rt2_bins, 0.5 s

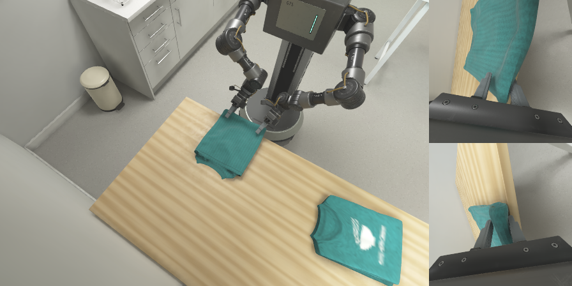R 599 -105 809, 80 -17 -58, -59 -1 -81, 33. L 597 85 808, 79 -23 -57, -59 -1 -81, 38. Base. Camera 1270 249 1937, -38 -26 -89, -54 84 -1

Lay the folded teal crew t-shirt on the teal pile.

0 124 128 123 128 128 128 201 124 129 123 128 128 128 190 128 128 128
